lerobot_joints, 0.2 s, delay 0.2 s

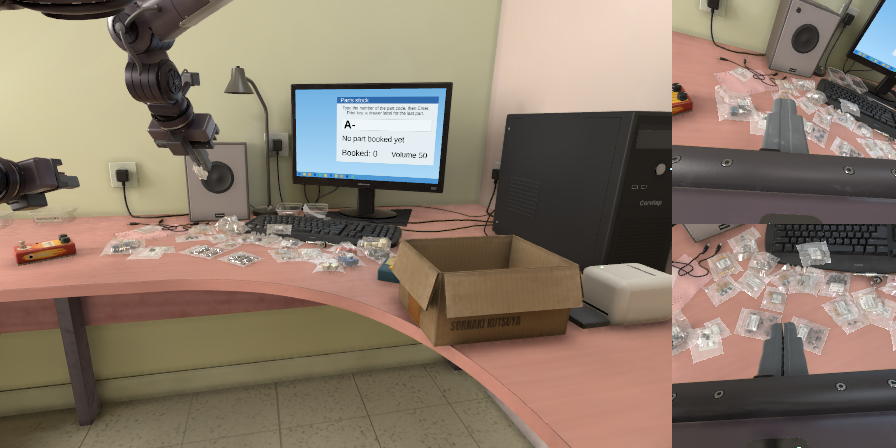R joints 117 38 -122 116 -66 -32 -3, 571 -191 233, 69 -16 -71, -23 -97 0, 0. L joints 19 30 -77 123 68 -36 -162, 487 30 208, 97 -17 -18, -12 -96 26, 0. Torso joints 690. Camera -236 -384 321, 96 -10 -26, -10 -99 1
{"right_j1.pos": 117.4, "right_j2.pos": 38.5, "right_j3.pos": -121.9, "right_j4.pos": 116.0, "right_j5.pos": -66.0, "right_j6.pos": -32.0, "right_j7.pos": -3.1, "right_grip.pos": 0, "left_j1.pos": 18.9, "left_j2.pos": 30.4, "left_j3.pos": -76.7, "left_j4.pos": 123.1, "left_j5.pos": 67.7, "left_j6.pos": -36.0, "left_j7.pos": -161.9, "left_grip.pos": 0, "t1.pos": 689.9}

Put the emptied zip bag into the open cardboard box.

{"right_j1.pos": 116.1, "right_j2.pos": 50.8, "right_j3.pos": -125.3, "right_j4.pos": 118.1, "right_j5.pos": -66.5, "right_j6.pos": -39.8, "right_j7.pos": -4.3, "right_grip.pos": 0, "left_j1.pos": 19.0, "left_j2.pos": 30.2, "left_j3.pos": -76.6, "left_j4.pos": 123.3, "left_j5.pos": 67.9, "left_j6.pos": -36.2, "left_j7.pos": -162.2, "left_grip.pos": 0, "t1.pos": 688.9}
